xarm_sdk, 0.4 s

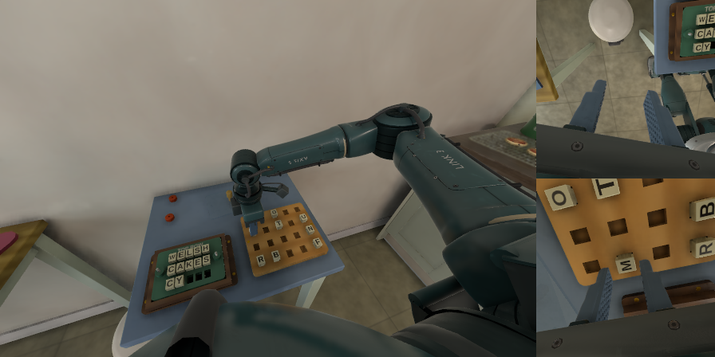R 413 -67 58, -1 0 -100, -100 -1 1, 32. L 341 335 284, 0 1 -100, -32 -95 -1, 44. Base. Camera 110 -24 498, 72 -22 -65, -29 -96 0
right.set_servo_cartesian([412.8, -67.3, 58.4, 179.5, -0.2, -89.2])
right.set_gripper_position(245)
left.set_servo_cartesian([341.3, 335.3, 283.5, -179.6, -0.1, -18.8])
left.set_gripper_position(338)
base.move(0.0, 0.0, 0.0)

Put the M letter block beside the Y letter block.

right.set_servo_cartesian([412.7, -67.2, 50.4, 179.4, -0.2, -89.7])
left.set_servo_cartesian([341.2, 335.0, 283.2, -179.6, -0.1, -18.8])
base.move(-0.1, 0.0, 0.0)
